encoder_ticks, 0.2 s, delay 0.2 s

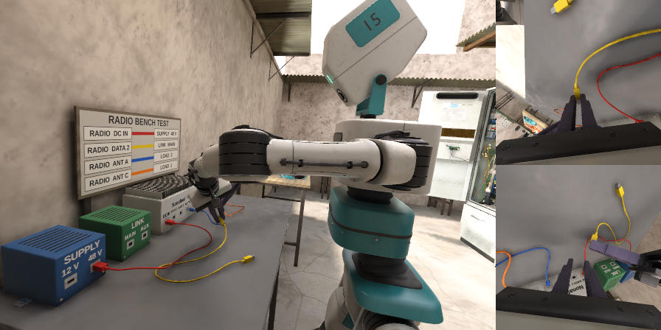R joints 54 42 -53 114 62 -73 66, 522 -85 119, 42 45 -79, 0 87 50, 27. L joints 90 30 -104 87 121 -46 -3, 503 -18 81, -1 -64 -77, 69 55 -46, 12. Torso joints 382. Base. Camera 230 774 397, 22 -96 -14, -97 -24 8
2666,2527,1449,3344,2750,1221,2803,27,3073,2388,865,3033,3425,1525,2015,12,382,0,0,2048

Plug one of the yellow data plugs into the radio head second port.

2667,2527,1450,3344,2751,1220,2803,27,2949,2336,970,2836,3616,1516,2131,0,381,0,0,2048
